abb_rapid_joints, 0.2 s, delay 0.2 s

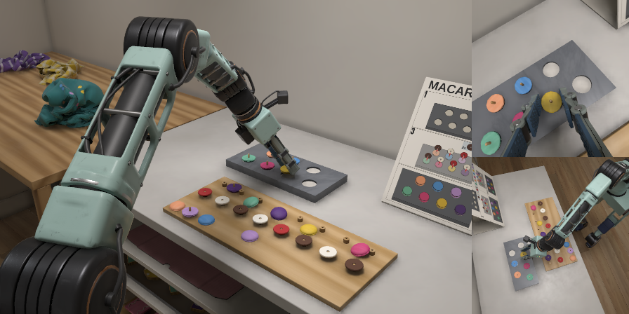R joints -11 53 2 68 -40 42 -107, 770 45 857, 46 -31 -83, -57 -82 -1, 35. Torso joints 274. Camera -259 -383 1421, 78 43 -44, 47 -88 -3
MoveAbsJ [-10.9,52.7,2.2,67.9,-39.6,41.7,-107.5], vmax, fine, tool0;
g_MoveTo 35.0;
Set_torso [274.1];

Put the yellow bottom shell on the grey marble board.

MoveAbsJ [-11.1,53.2,1.9,68.2,-39.9,41.0,-106.8], vmax, fine, tool0;
g_MoveTo 27.1;
